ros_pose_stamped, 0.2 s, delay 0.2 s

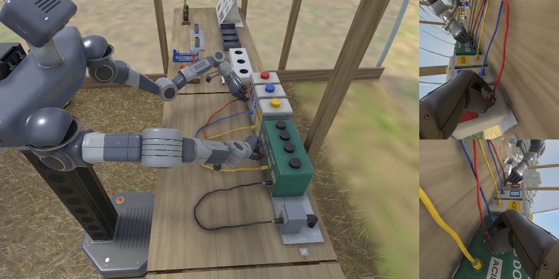R 683 -36 57, 71 3 -70, -4 100 0, 2, tips 18 35 123, 16 59 125, 7 45 63, -10 43 56, -22 42 51. L 682 346 56, 71 -2 -70, 2 100 0, 1, tips 17 -37 124, 17 -61 125, 7 -45 63, -10 -43 56, -22 -42 51. Base. Camera 448 -692 845, 4 69 -72, 100 -5 0
right_pose: {position: {x: 0.6826, y: -0.0363, z: 0.0571}, orientation: {x: -0.017, y: 0.923, z: 0.009, w: 0.385}}
right_gripper: {position: 0.0016}
right_thumb: {thumb_x: 0.0180, thumb_y: 0.0353, thumb_z: 0.1235}
right_index: {index_x: 0.0157, index_y: 0.0591, index_z: 0.1252}
right_middle: {middle_x: 0.0067, middle_y: 0.0446, middle_z: 0.0633}
right_ring: {ring_x: -0.0099, ring_y: 0.0431, ring_z: 0.0557}
right_little: {little_x: -0.0218, little_y: 0.0415, little_z: 0.0508}
left_pose: {position: {x: 0.6817, y: 0.3458, z: 0.0556}, orientation: {x: 0.009, y: 0.923, z: -0.005, w: 0.386}}
left_gripper: {position: 0.0009}
left_thumb: {thumb_x: 0.0169, thumb_y: -0.0371, thumb_z: 0.1237}
left_index: {index_x: 0.0169, index_y: -0.0609, index_z: 0.1249}
left_middle: {middle_x: 0.0069, middle_y: -0.0450, middle_z: 0.0626}
left_ring: {ring_x: -0.0103, ring_y: -0.0431, ring_z: 0.0561}
left_little: {little_x: -0.0218, little_y: -0.0415, little_z: 0.0512}
base: {forward: 0.0000, left: 0.0000, turn_left: 0.000}

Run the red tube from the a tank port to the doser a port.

right_pose: {position: {x: 0.6812, y: -0.0364, z: 0.0547}, orientation: {x: -0.018, y: 0.916, z: 0.006, w: 0.402}}
right_gripper: {position: 0.0053}
right_thumb: {thumb_x: 0.0181, thumb_y: 0.0320, thumb_z: 0.1235}
right_index: {index_x: 0.0153, index_y: 0.0619, index_z: 0.1253}
right_middle: {middle_x: 0.0066, middle_y: 0.0447, middle_z: 0.0635}
right_ring: {ring_x: -0.0101, ring_y: 0.0434, ring_z: 0.0555}
right_little: {little_x: -0.0214, little_y: 0.0415, little_z: 0.0507}
left_pose: {position: {x: 0.6805, y: 0.3459, z: 0.0549}, orientation: {x: 0.011, y: 0.914, z: -0.007, w: 0.406}}
left_gripper: {position: 0.0045}
left_thumb: {thumb_x: 0.0168, thumb_y: -0.0341, thumb_z: 0.1239}
left_index: {index_x: 0.0169, index_y: -0.0626, index_z: 0.1251}
left_ring: {ring_x: -0.0107, ring_y: -0.0427, ring_z: 0.0555}
left_little: {little_x: -0.0214, little_y: -0.0415, little_z: 0.0512}
base: {forward: 0.0005, left: 0.0000, turn_left: -0.001}
